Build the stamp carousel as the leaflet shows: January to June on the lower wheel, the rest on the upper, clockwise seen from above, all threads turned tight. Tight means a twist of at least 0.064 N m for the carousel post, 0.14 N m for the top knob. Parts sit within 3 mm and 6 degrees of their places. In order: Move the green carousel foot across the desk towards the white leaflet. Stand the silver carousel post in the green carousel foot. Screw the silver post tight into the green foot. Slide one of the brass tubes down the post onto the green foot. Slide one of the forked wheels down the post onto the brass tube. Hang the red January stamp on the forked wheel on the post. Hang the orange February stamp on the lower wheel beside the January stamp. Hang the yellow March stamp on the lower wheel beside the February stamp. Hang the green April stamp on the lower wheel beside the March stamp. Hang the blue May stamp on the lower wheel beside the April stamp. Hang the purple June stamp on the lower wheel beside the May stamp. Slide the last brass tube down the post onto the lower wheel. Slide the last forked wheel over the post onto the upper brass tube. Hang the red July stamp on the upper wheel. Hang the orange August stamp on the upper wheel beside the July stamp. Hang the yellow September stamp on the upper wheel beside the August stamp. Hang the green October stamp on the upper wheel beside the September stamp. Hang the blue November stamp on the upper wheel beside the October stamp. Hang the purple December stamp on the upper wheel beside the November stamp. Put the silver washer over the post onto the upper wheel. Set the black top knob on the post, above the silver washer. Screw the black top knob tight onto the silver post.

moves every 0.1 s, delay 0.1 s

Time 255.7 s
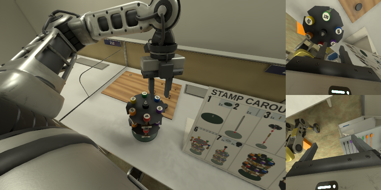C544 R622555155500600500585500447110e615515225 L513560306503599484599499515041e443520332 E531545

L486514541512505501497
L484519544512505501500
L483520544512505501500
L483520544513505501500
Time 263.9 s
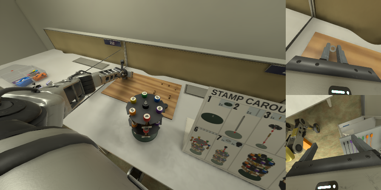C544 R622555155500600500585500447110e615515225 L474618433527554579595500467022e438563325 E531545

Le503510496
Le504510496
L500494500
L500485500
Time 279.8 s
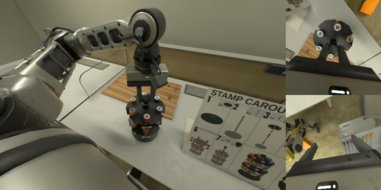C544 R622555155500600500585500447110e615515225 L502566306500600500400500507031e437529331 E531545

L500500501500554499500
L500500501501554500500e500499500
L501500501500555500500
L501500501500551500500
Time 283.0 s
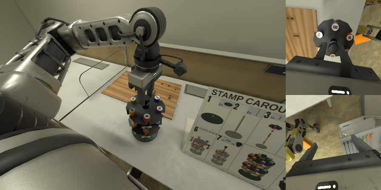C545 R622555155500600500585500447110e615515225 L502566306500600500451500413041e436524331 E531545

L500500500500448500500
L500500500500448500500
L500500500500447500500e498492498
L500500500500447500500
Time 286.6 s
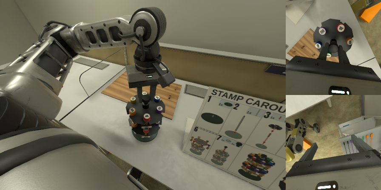C544 R622555155500600500585500447110e615515225 L502566306500600500401500489031e436526331 E531545

L501500501500552499500
L501500501501553499500
L501500501501553499500
L501500501500553500500e500503501
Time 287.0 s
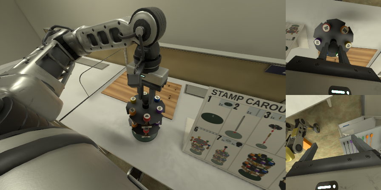C544 R622554155500600500585500447110e615515225 L502566306500600500422500562031e437528331 E531545

L501500501500552500500
L501500501500544499500
L501500501500525499500
hold
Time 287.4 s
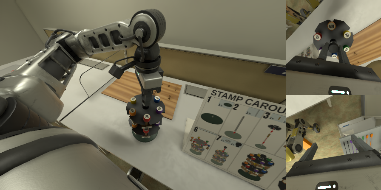C544 R622555155500600500585500447110e615515225 L502567306500600500479500598031e437531332 E531545

hold
L501500500500499500510
hold
L501500500500498500500
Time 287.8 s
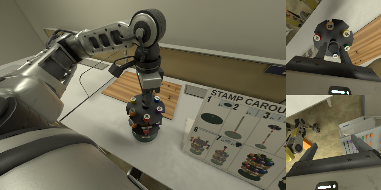C545 R622555155500600500585500447110e615515225 L502567306500600500481500598041e438531332 E531545

L500500500500482499500
L500500500500462500500
L500500500500450500500e498492499
L500500500500448500500
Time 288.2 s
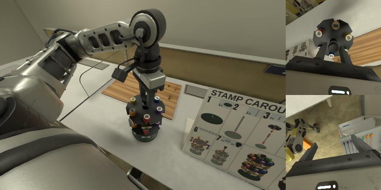C545 R622555155500600500585500447110e615515225 L503567306500600500446500584041e438531332 E531545

L499500500500448500500
L500500500500447500500
L500500500500447500500
L500500500500448500500
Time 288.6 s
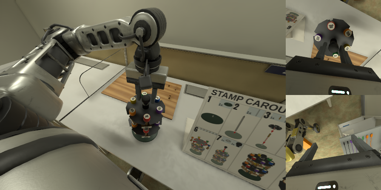C545 R622555155500600500585500447110e615515225 L503567306500600500402500522041e437528331 E531545

L500500500500448499500e497492498
L500500500500447499500
L500499500500447500500
L500500500499447500500
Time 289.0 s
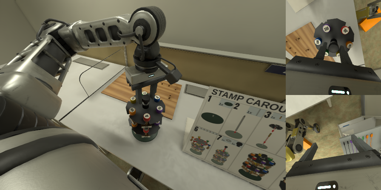C545 R622554155500600500585500447110e615515225 L502566306500600500416501446041e436525331 E531545

L500500500499448500500
L500500500500448500500e498493499
L500500500500447500500
L500500500500447500500
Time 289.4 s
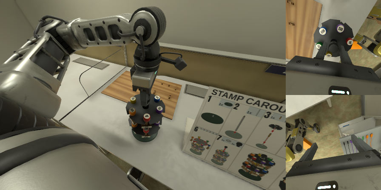C545 R622554155500600500585500447110e615515225 L503566306500600500478500402041e435523330 E531545

L500500500500448500500
L500500500500448500500e499492498
L500500500500447500500
L500500500500447500500
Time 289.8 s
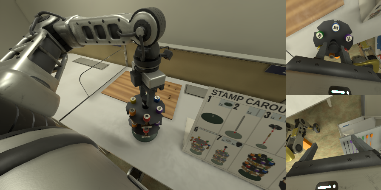C545 R622555155500600500585500447110e615515225 L503566306500600500554500416041e435520330 E531545

L500500500500448500500
L500500500500448500500
L500500500500447500500
L500500500500449500500e499492498
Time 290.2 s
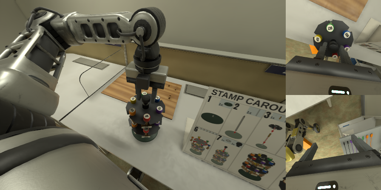C545 R622554155500600500585500447110e615515225 L503566306500600500598500478041e434518329 E531545

L500500500500465500500
L500500500500486500500
L500500500
hold
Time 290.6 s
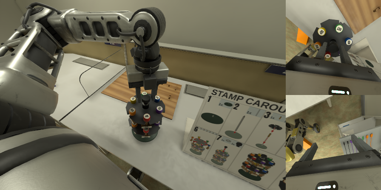C545 R622554155500600500585500447110e615515225 L502566306500600500598500519041e434516329 E531545

L500500500500500500486
hold
hold
hold
L501500500500508500500
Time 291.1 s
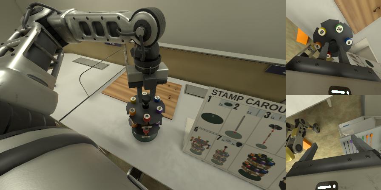C545 R622554155500600500585500447110e615515225 L502566306500600500598500519031e434516329 E531545

L501500500500528500500
L500500500500545500500
L500500500500552500500
L500500500500553500500e501504501
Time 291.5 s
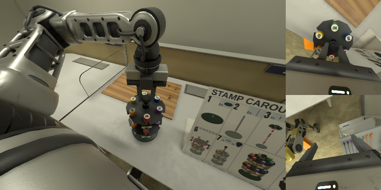C545 R622554155500600500585500447110e615515225 L502566306500600500598500482031e434518329 E531545

L500500500500553500500
L500500500500553500500
L500500500500553500500
L500500500500552500500
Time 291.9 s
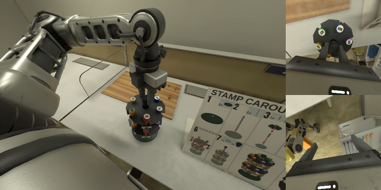C544 R622555155500600500585500447110e615515225 L502567306500600500557500418031e435521330 E531545

L500500500501552500500e501504501
L500500500501553500500
L500500501500553500500
L500500501500552500500e500504501
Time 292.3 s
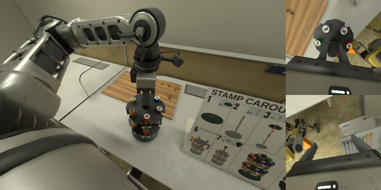C544 R622555155500600500585500447110e615515225 L502566306500600500482500402031e435523330 E531545

L500500500501552500500
L500500501501553500500
L500500501500553500500
L500500501500553499500e499504500
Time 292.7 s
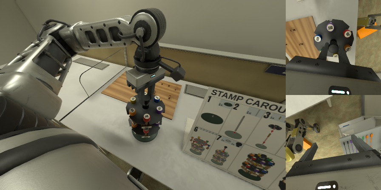C544 R622555155500600500585500447110e615515225 L502567306500600500418500443031e436525331 E531545

L501500501501553499500
L501500501501552500500
L501500501500552499500
L501500501500553499500e500503500
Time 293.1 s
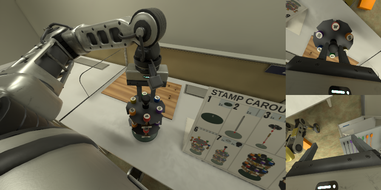C544 R622555155500600500585500447110e615515225 L502567306500600500402500518031e437527331 E531545

L501500501501553499500
L501500501500552499500
L501500501500552500500
L501500500500545500500
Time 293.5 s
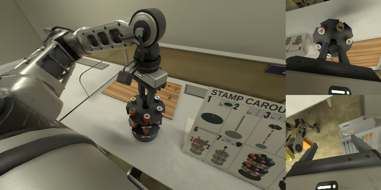C544 R622555155500600500585500447110e615515225 L502567306500600500443500582031e437529331 E531545

L501500501500525499500
hold
hold
L501500500500499500510
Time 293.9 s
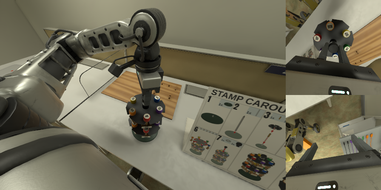C544 R622555155500600500585500447110e615515225 L502567306500600500481500598031e438531332 E531545

hold
hold
L500500500500500499500
L500500500500499499500
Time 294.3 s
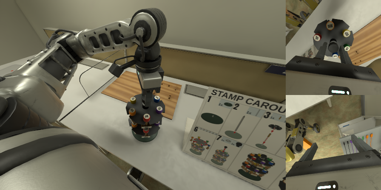C545 R622555155500600500585500447110e615515225 L502567306500600500481500598041e438531332 E531545

L500500500500482500500
L500500500500461500500e499493499
L500500500500450500500
L500500500500448500500
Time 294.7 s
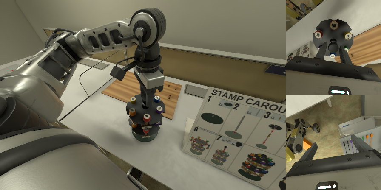C545 R622555155500600500585500447110e615515225 L503567306500600500454500589041e437530331 E531545

L500500500500448500500
L500500500499448500500e498494499
L500500500499447500500
L500500500500447500500
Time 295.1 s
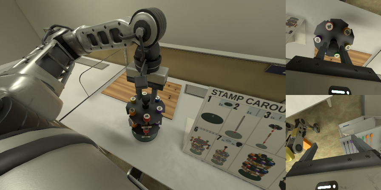C545 R622554155500600500585500447110e615515225 L502567306500600500405500531041e437528331 E531545

L500500500500448500500
L500499500500448500500e498494499
L500500500500447500500
L500500500500447500500
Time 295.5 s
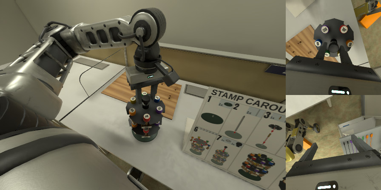C545 R622555155500600500585500447110e615515225 L503566306500600500411500455041e436525331 E531545

L500500500500448500500e498494499
L500500500500448500500
L500500500500447500500
L500500500500447500500
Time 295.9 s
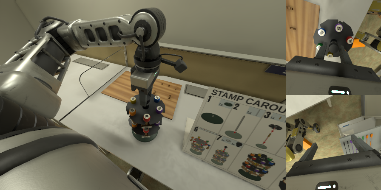C545 R622554155500600500585500447110e615515225 L503566306500600500469500405041e436523330 E531545

L500500500500448500500e498491498
L500500500500448500500
L500500500500447500500
L500500500500447500500
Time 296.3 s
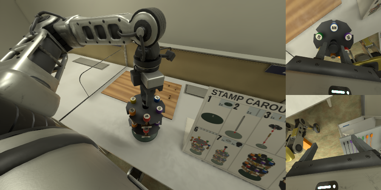C544 R622554155500600500585500447110e615515225 L503566306500600500545500411041e435520330 E531545

L500500500500448500500
L500500500500448500500
L500500500500447500500e499492498
L500500500500449500500
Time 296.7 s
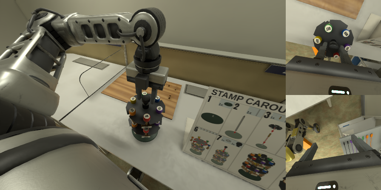C545 R622554155500600500585500447110e615515225 L503567306500600500595500469041e434519330 E531545

L500500500500465500500
L500500500500486500500
L500500500500497500500
hold
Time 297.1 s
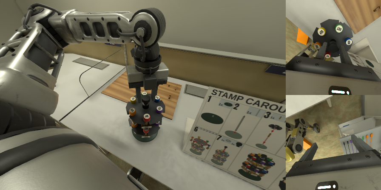C545 R622555155500600500585500447110e615515225 L503567306500600500598500519041e434517329 E531545

hold
L500500500500501500486
hold
L500500500500500500500
